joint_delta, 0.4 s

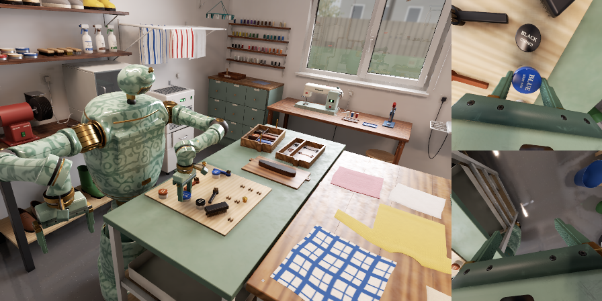R joints 131 81 -108 91 -131 128 -24, 432 -528 174, 1 0 -100, -21 -98 -1, 110. L joints 97 8 -91 97 121 -107 130, 429 -33 54, 1 -1 -100, 13 -99 1, 55. Torso joints 285. Base. Camera 1107 -828 757, -48 77 -42, 83 55 7

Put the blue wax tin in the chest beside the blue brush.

R499500500501500499501500 L509700515681527477492492 B500500500
